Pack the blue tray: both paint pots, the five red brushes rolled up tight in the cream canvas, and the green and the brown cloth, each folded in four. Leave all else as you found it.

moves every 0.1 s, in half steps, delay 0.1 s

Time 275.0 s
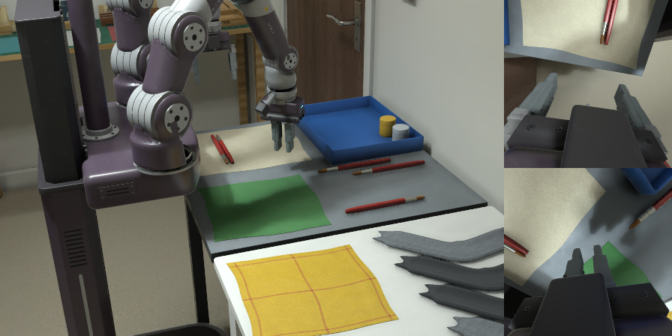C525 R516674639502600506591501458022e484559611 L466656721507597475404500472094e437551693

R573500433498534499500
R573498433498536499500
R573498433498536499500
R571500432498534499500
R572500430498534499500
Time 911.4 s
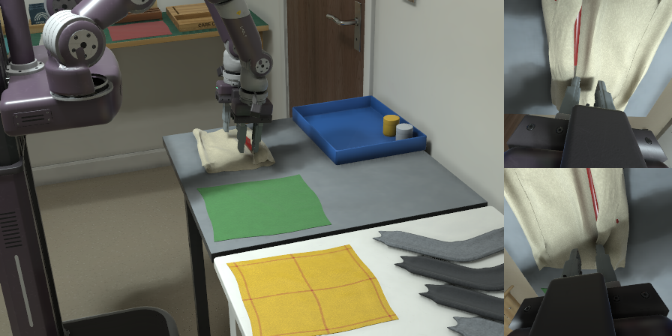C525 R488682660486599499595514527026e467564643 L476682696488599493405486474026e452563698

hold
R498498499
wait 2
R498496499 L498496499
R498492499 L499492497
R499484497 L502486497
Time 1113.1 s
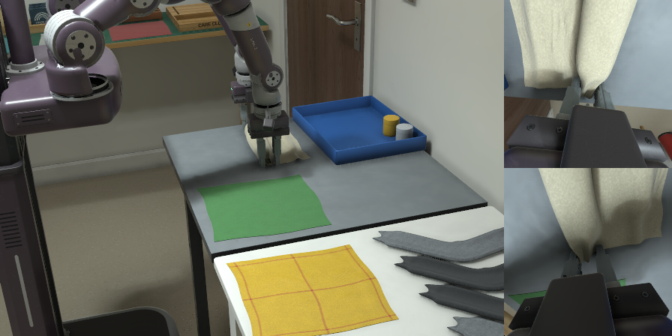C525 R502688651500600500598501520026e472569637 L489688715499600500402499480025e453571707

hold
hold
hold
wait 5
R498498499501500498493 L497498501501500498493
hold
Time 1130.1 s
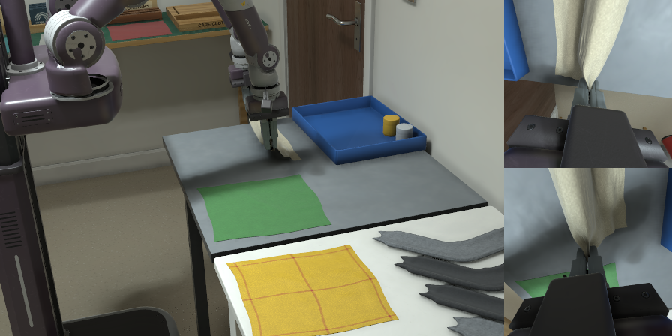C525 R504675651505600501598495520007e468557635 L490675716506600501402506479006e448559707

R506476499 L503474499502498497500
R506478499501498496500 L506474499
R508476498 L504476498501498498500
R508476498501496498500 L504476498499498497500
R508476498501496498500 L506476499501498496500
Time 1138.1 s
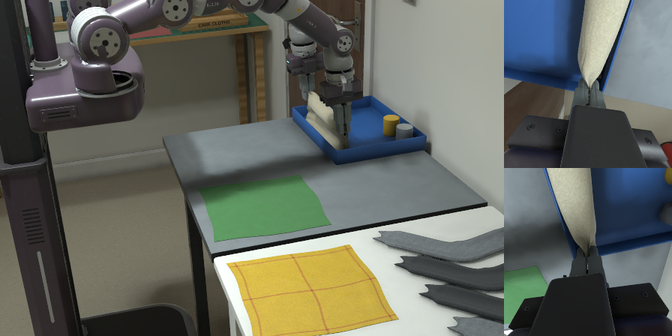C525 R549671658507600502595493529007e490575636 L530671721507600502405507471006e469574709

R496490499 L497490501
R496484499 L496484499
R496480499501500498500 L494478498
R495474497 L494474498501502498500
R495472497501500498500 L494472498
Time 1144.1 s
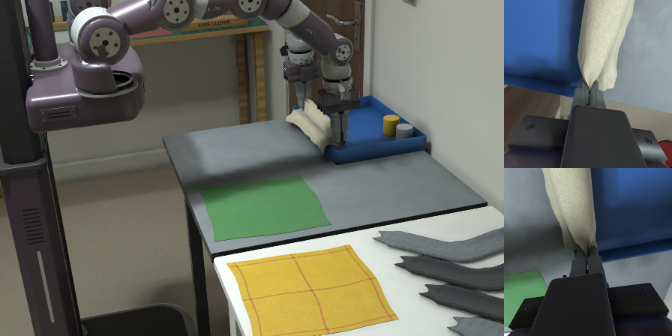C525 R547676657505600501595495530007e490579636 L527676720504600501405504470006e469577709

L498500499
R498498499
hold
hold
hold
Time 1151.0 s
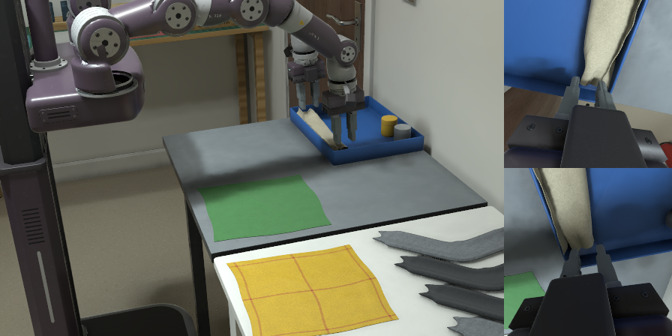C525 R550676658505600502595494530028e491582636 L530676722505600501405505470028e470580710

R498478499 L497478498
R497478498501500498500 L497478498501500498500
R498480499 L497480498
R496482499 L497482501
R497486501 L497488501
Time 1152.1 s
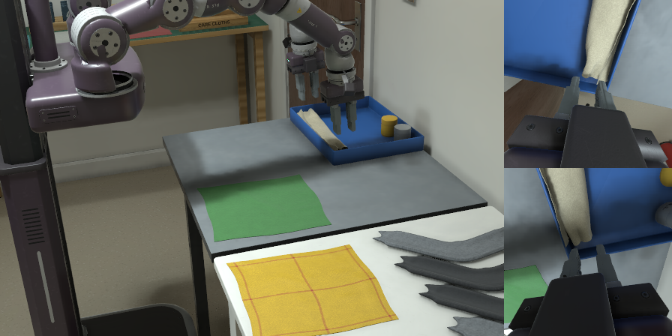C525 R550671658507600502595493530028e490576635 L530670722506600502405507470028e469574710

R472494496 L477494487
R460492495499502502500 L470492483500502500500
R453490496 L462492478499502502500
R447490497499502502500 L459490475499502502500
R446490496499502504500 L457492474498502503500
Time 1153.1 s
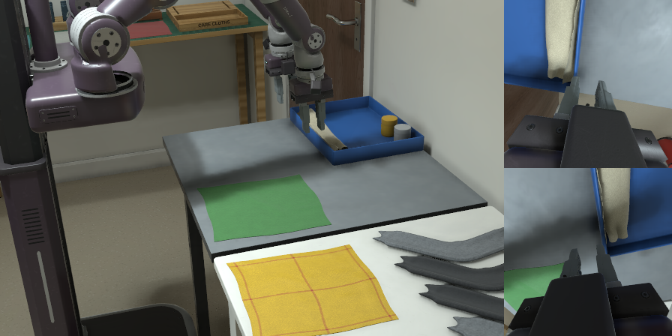C525 R527668656504600501596496526028e482558637 L512668711504600501404504474028e462559704

R447508494 L453508477499500504500
R448510495499500502500 L453510477
R447512497498500503500 L453512477499500502500
R447512497 L452512478498500503500
R453510496 L458510480
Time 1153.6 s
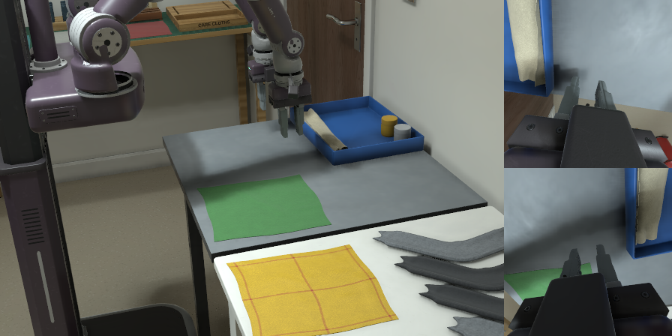C525 R514671655502600500597498526028e478554638 L500671705502600500404502474028e460556701

R459508497501500503500 L463508483501500503500
R471506498 L471506486
R481504497 L480504490
R489500498499500502500
hold
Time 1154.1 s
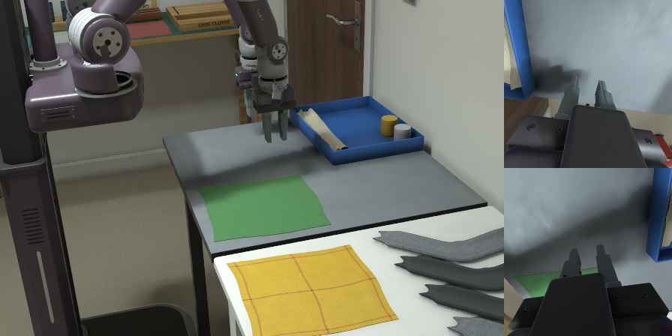C525 R506673654501600500597499526028e476554639 L493673701500600500404500474028e459555699

L497498501
hold
hold
hold
B499497500
B497489499
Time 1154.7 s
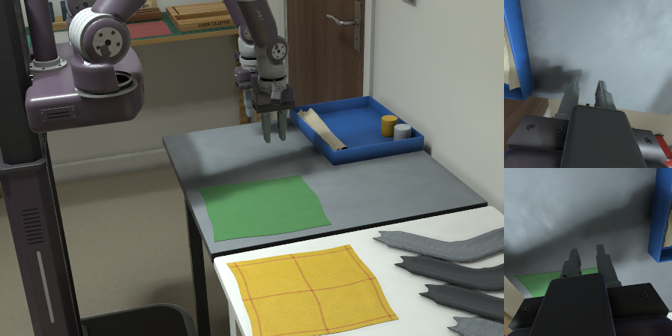C525 R506673654500600500597500526028e476554639 L493673701500600500403500474028e459555699

B493478498
B489466496
B486456495
B483447494
B481441494
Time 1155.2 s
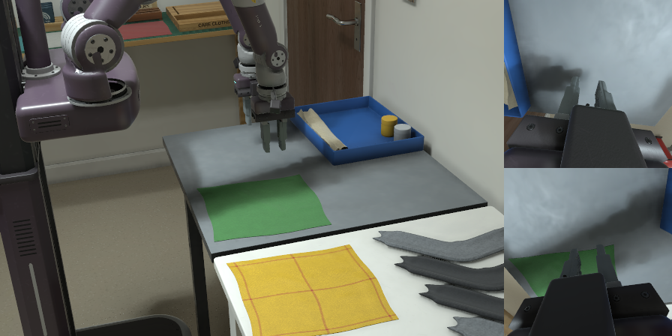C525 R505673633500600500597500525028e475553618 L493673680500600500403500475028e459554678

B480437493
B479436493
B479436493
B481440494
B483445494
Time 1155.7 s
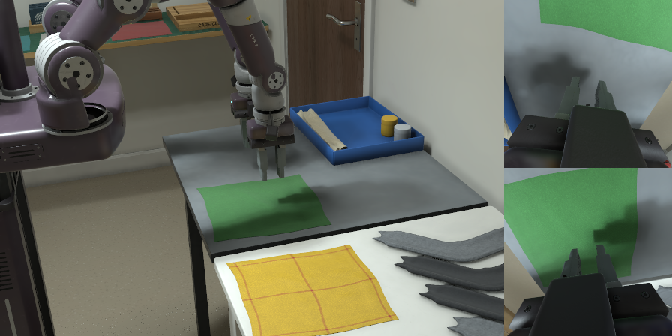C525 R503673595500600500597500522028e473554582 L492673643500600500403500477028e458555642

B485453495
B488463496
B492474497
B495486498
hold
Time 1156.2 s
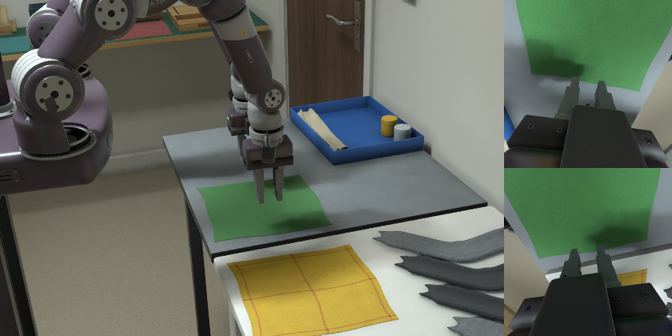C525 R502673575500600500598500521028e471554562 L491673623500600500402500479028e457555623

hold
hold
hold
hold
R498502496500500500503 L498500496500500500503
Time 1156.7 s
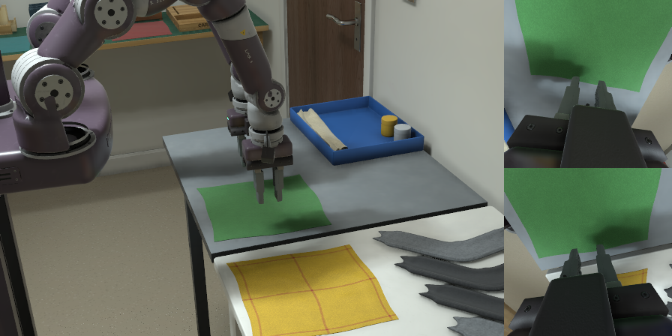C525 R502673576500600500598500521028e471554562 L491673624500600500402500479028e457555623

R498506499 L498506499
R500512500 L499512502
R500516500 L499516502
R499522497 L497522501
R499526497 L498526499
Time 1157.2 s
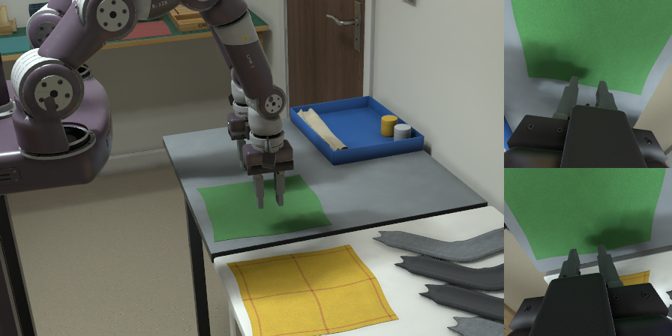C525 R502677576500600500598500521031e473557563 L491677624500600500402500479031e458558623

R499526497 L498526499
R499526497 L498526499
R499526497 L498524499
R499526497 L498524499
R499524497 L498522499
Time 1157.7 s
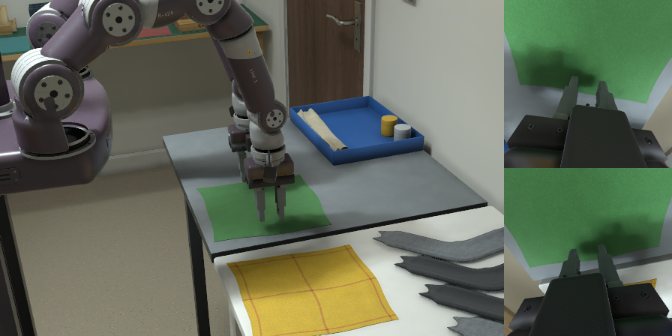C525 R502684575500600500598500521031e475563563 L491684623500600500402500479031e460564623

R499520497 L498520499
R501514498 L498514499
R500508500 L497508501
hold
hold
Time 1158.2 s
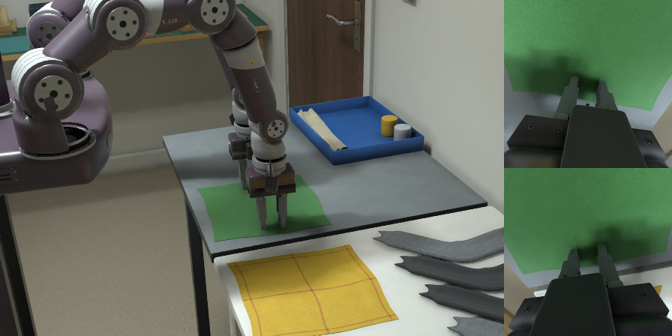C525 R503688575500600500598500521031e476566564 L491688623500600500402500479031e461567623

L500498500
hold
R498500499
L498500499
R498502499 L498502499
R498502499 L498504499
R497504501 L497504501
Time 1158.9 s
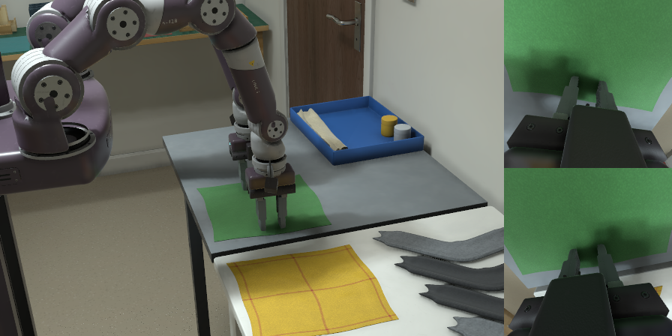C525 R503689575500600500598500521031e476567564 L491688623500600500402500479031e462567623

R497504501 L497504501
L497506501
R498504499
hold
hold
L497504501
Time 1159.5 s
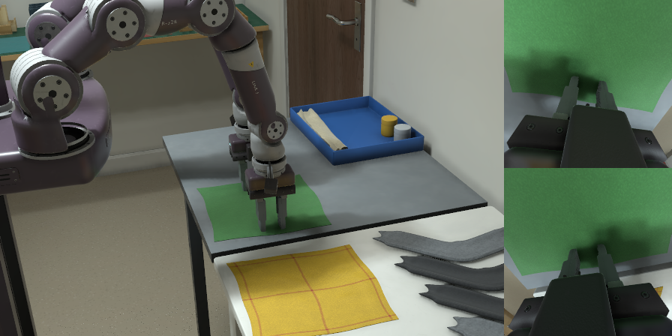C525 R503689575500600500598500521031e476567564 L491689623500600500402500479031e462568623

hold
hold
hold
R498502499
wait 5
R498504499
hold
hold
R498502499
hold
hold
R497504501
hold
hold
R498502499 L497506501
hold
L497504501
R498504499
hold
hold
hold
R498502499
hold
L497506501
R497504501
L497504501
hold
hold
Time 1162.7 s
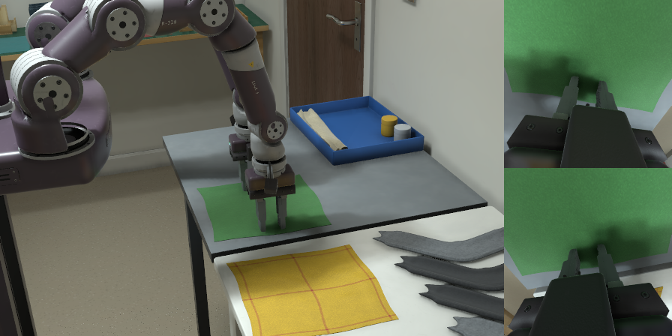C525 R503689575500600500598500521031e476567564 L491689623500600500402500479031e462568623

hold
R498502499
hold
hold
R498504499
hold
L497506501
hold
L497504501
hold
hold
R497502501
L497506501
R498504499
L497504501
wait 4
R498502499
R498502499500500500495 L497506501500500500495
R498504499
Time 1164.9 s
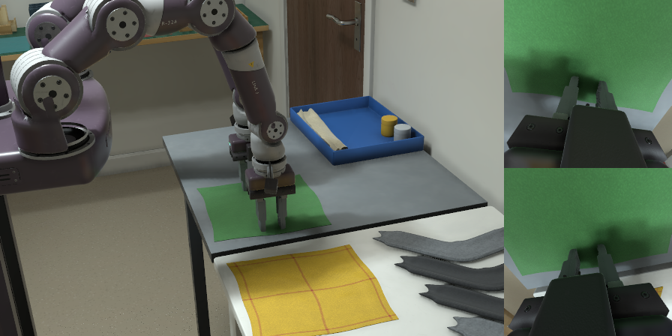C525 R503689575500600500598500521031e476567564 L491689623500600500402500479031e462568623

L498504499501500498497
hold
R497504501500500500495 L497504501500500500497
hold
R498504499500500500497 L498504499500500500497
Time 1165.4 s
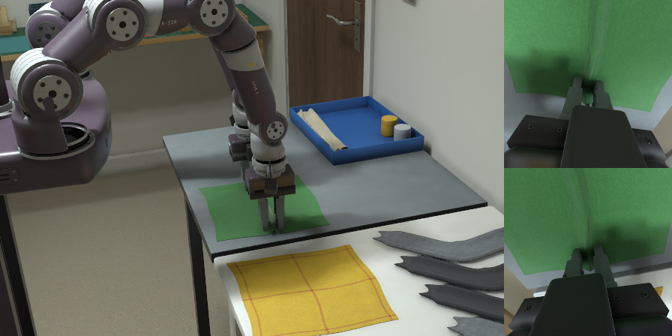C525 R502689575500600500598500521021e476567564 L491689623500600500402500479021e462568623

hold
R498502499500500500497 L497506501500500500497
L497504501
R498504499500500500497
hold
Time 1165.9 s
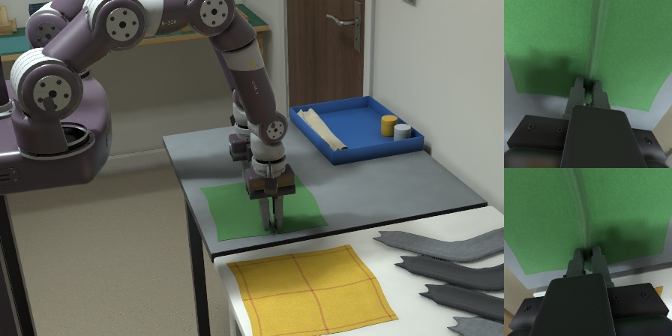C525 R503689575500600500598500521013e476567564 L491689623500600500402500479016e462568623

R497504501500500500497 L497504501500500500495
hold
L498506499500500500497
hold
R498502499502498501497 L497504501498500499497
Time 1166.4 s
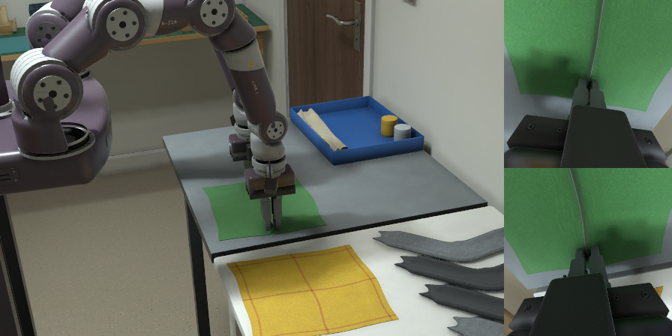C525 R502689575500600500598500521010e476567564 L491689623500600500402500479007e462568623

hold
R498504499500500500500 L497504501500500500505
hold
R498504499500500500495 L497506501500500500495
hold
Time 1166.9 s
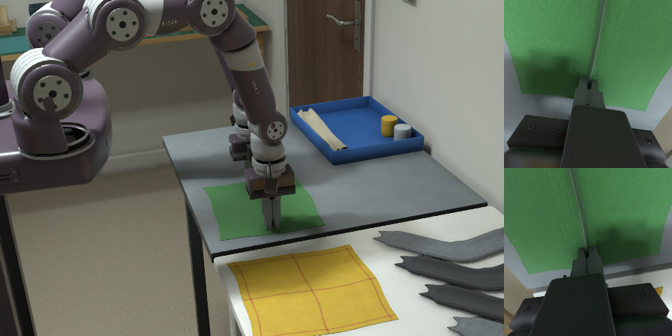C525 R502689575500600500598500521002e476567564 L491689623500600500402500479004e462568623

L496504499
hold
hold
R498502499 L497506501
hold
hold
R500504500 L496504499
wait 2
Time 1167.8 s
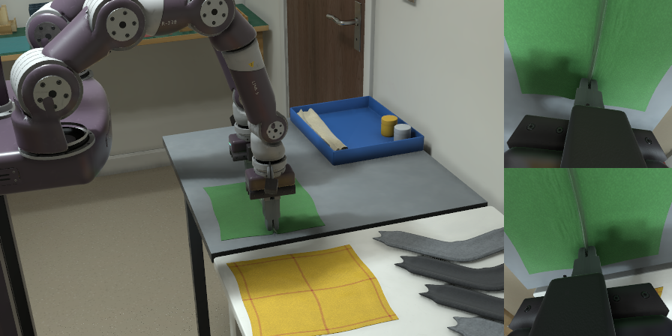C525 R503689575500600500598500521002e476567564 L491689623500600500402500479002e462568623

hold
R498500499 L497500501
R498494499 L497496501
R498484499 L496486499
R496472499 L496474499
R494464498 L496464499
R496462499 L496462499
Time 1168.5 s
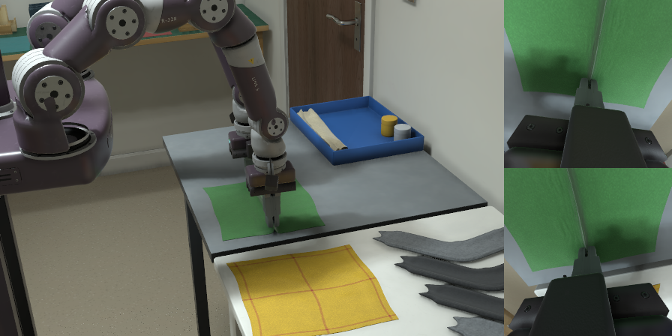C525 R502685575500600500598500521002e475563563 L491685623500600500402500479002e460564623

R497462498 L496460499
R495460497 L496462499501500503500
R492460497 L494462498
R489462498499500502500 L491462499
R488462497 L488462500499500502500
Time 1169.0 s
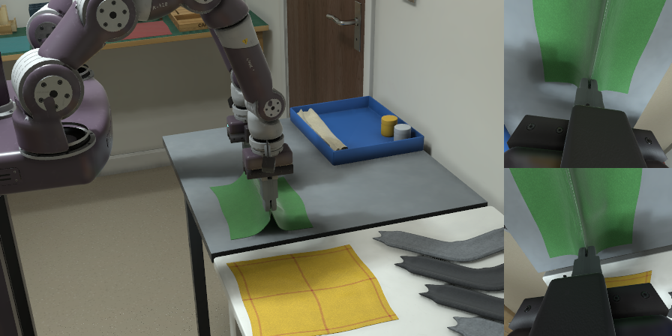C525 R501675574500600500598500521002e472554561 L490675623499600500402499479002e457555623

R488464497501500503500 L487462498
R486464496 L485464497501500503500
R483466496498500503500 L482466495
R479466496498500503500 L479468496499500504500
R476468494499500504500 L476468496
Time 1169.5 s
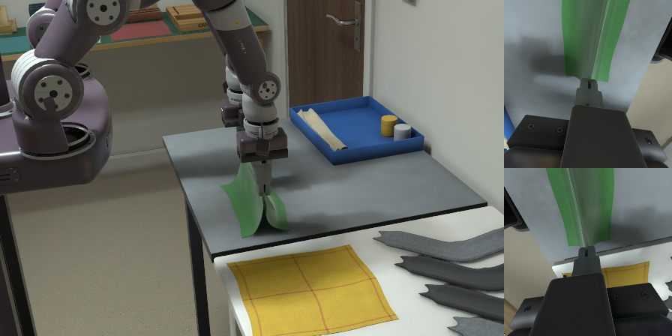C525 R498666574498600500598502521002e467546560 L487666622498600500402498479002e452547623

R476468494 L476468496499500504500
R474472493498500503500 L474470495
R471476493498500503500 L470476495499500504500
R467482493 L468482494
R467488493501500503500 L467488493
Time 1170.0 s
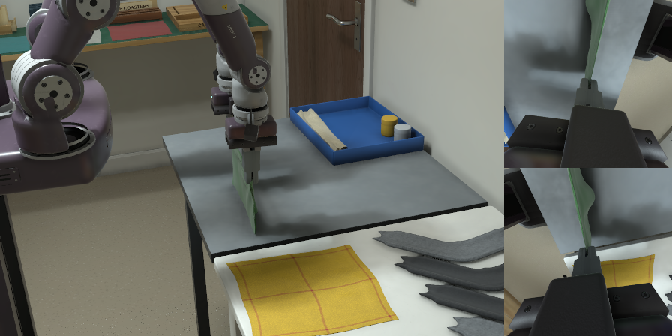C525 R492659572496600499598505521002e462540558 L480659621495600499402494479002e447541622

R469492492499500504500 L468492494501500503500
R477496495 L476496496
R486498496 L485498497
R494498498 L493498500499500502500
hold
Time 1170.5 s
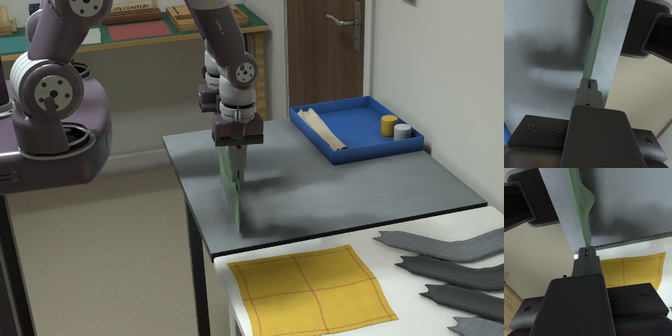C525 R486658571493600499597507521002e460538558 L475658620493600499403493479002e445539622

hold
hold
hold
hold
hold
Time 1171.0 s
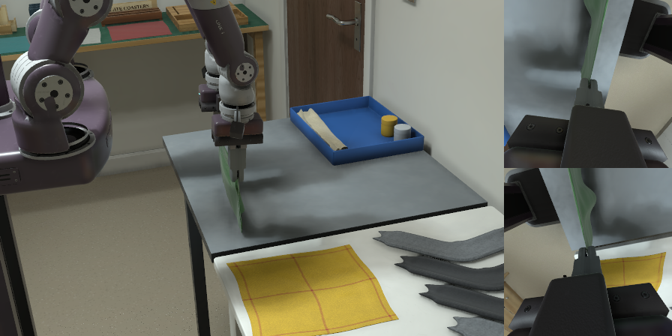C525 R486657571493600499597507521002e460538558 L475658620493600498403493479002e445539622

hold
hold
hold
hold
hold
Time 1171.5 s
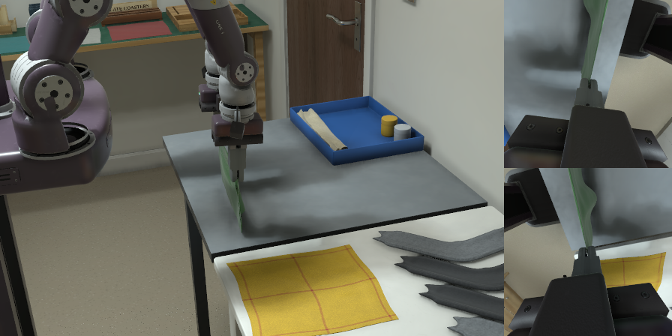C525 R486657571493600499597507521002e460538558 L475658620493600498403493479002e445539622

hold
hold
hold
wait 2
R501500498 L500500500
R504504501 L504502501
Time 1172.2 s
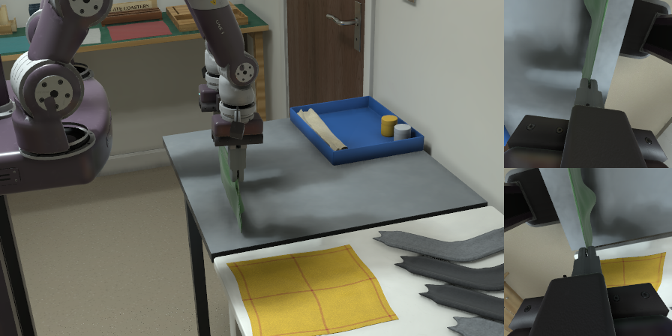C525 R486657571493600499597507521002e460538558 L475658620493600498403493479002e445539622

R511508502499500502500 L511506502
R517510504 L517510504
R519512503498500503500 L521514504501500503500
R523514505 L523514505
R524516506498500503500 L524514506501500503500
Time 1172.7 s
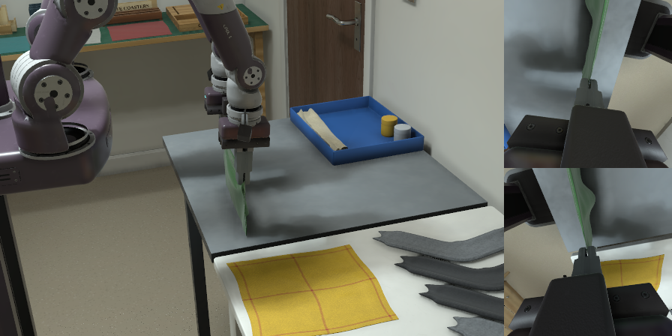C525 R490660572491600498597509521002e464542559 L479660621491600498403491479002e449543622

R526514505 L523514505
R524514504499500502500 L524514506499500502500
R523514505501500503500 L526514505498500503500
R523516505499500504500 L524516504
R524518504 L523518505501500503500
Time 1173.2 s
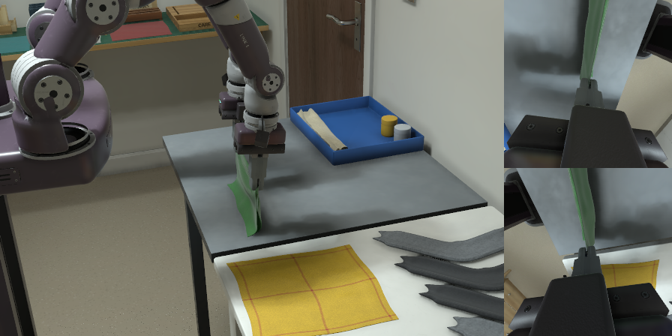C525 R497665574488599497597512521002e470549560 L486665622488599497403488479002e455550623

R523518505 L523518505
R521518504500500500500 L521518504
R521520504499500502500 L520520506500500500500
R521520504 L520520506499500502500
R523520505499500502500 L521520504
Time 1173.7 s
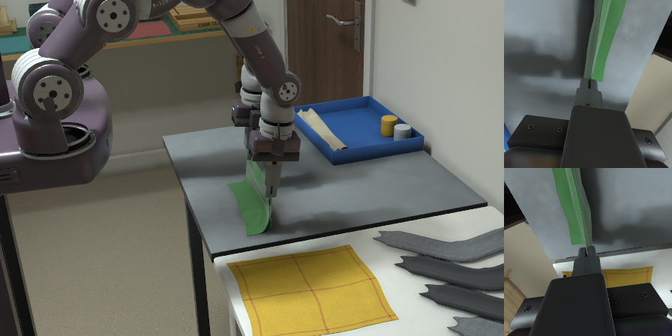C525 R503670575486599496597514521002e474557561 L492670624487599497403486479002e459557624

R523518505 L521518504499500502500
R521520504 L521520504
R521520504502500501500 L523520505502500501500
R519520503 L521520504502500501500
R519520503500500500500 L521520504
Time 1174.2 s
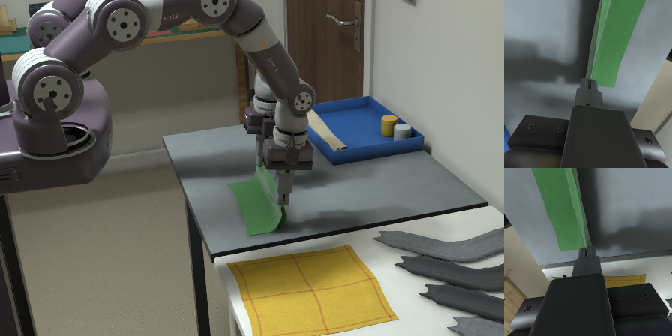C525 R509676576485599497596516521002e478565562 L498676625485599497404484479002e463566625

R520522506 L519520503
R520522506499500502500 L518520505500500500500
R520520506 L518522505499500502500
R521520504 L521522504
R521520504 L521520504
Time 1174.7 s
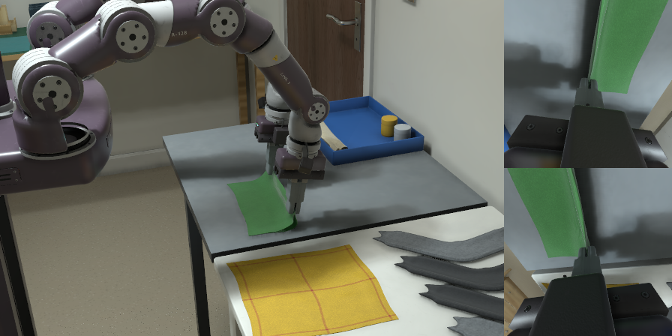C525 R515682578483598496596517521002e481574563 L504682626483599497404483479002e466575626

R521520504 L521518504
R518516505 L518516505
R517514504 L517514504
R512510503 L512510503
R508504503 L508506503
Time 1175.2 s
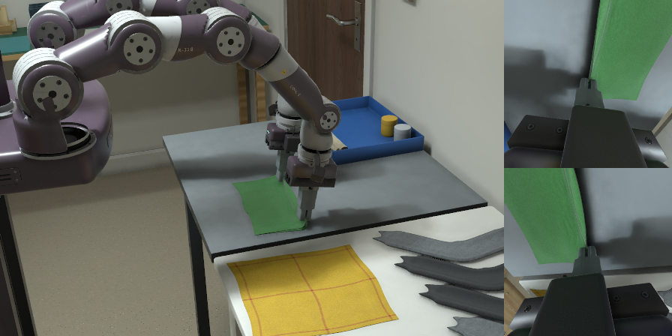C525 R520687579483598496596517521002e483582563 L509687627483599497404483479002e468582627

R502500501
hold
hold
R498500499500500500510 L498498499500500500510
R501500498 L501498498
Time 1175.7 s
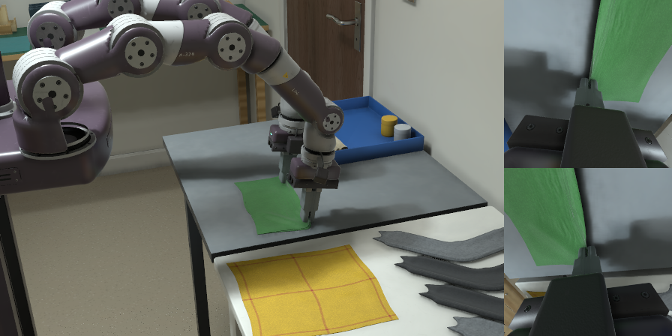C525 R521687579483599496596517521002e483583563 L510687628484599497404483479009e468583627

R503498499 L503498499
R504498501500500500507 L504498501500500500507
R506498502 L506498502
R506498502 L506498502
hold
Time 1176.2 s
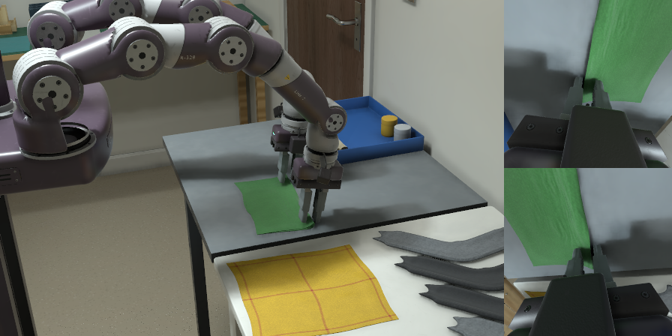C525 R523687579483598496596517521019e484585563 L512687628483599497404483479019e469585627

hold
hold
R500498500 L500498500
R503496502501500498500 L504498501499500497500
R509496504503500495500 L511496502501500496500
R514496504503500492500 L512496503502500494500
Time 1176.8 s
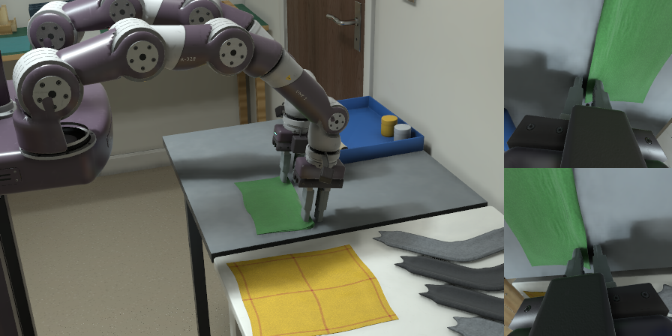C525 R524687580485599497597516521019e484585562 L513687628485599497403484479019e469585627

R515494503503500492500 L515494503503500492500
R517490504501500491500 L515492503501500491500
R511486502501500491500 L511486502501500491500
R504482501503500492500 L503480502501500491500
R502478501502500494500 L502478501
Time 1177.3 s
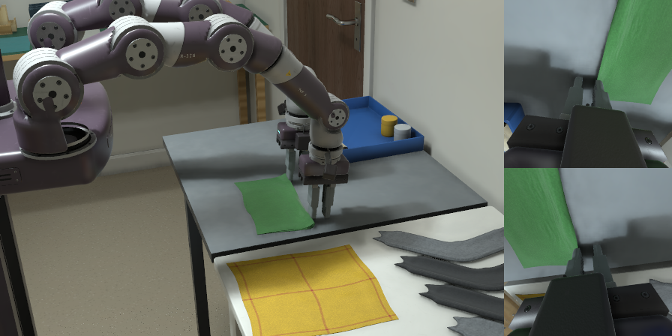C525 R528685580492600498597508521019e483582562 L517685629492600498403492479019e468582627

R500480500502500494500 L500480500501500496500
R500486500 L500486500502500497500
R498490499 L500490500
L500494500501500498500
hold
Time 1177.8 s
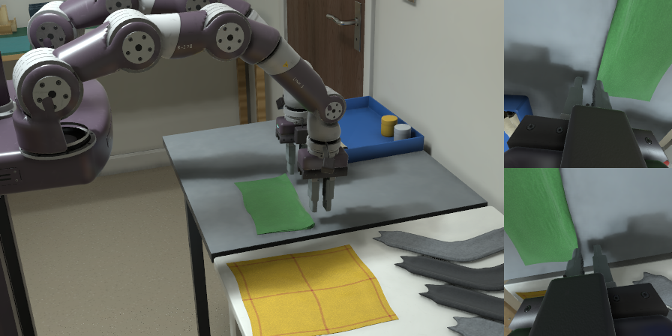C525 R528682580494600499598506521019e483578562 L517682629495600499402494479019e468579627

hold
R498494496499500497500 L495498497500496500500
R497492491501500498503 L494496494500492500503
R492486483501500498500 L491490492501484498500
R491480477501500498500 L490488489499478497500
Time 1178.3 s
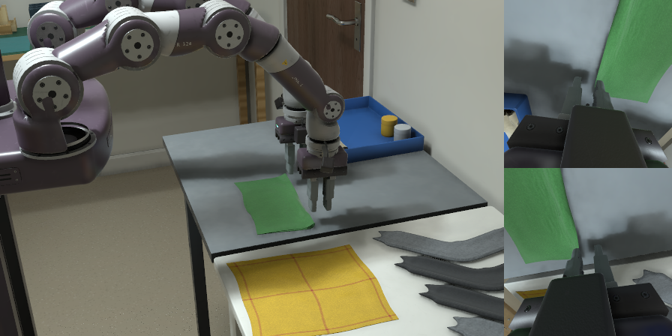C525 R528681579495600500598505521022e482575561 L517681628495600499404495473022e467577626

R488474471502500497500 L488486485499472497500
R487472468502500497504 L487486484501468498504
R487472465 L487482484501468498500
R487472465501500498500 L486484481501468498500
R489472466 L486484481501468498500
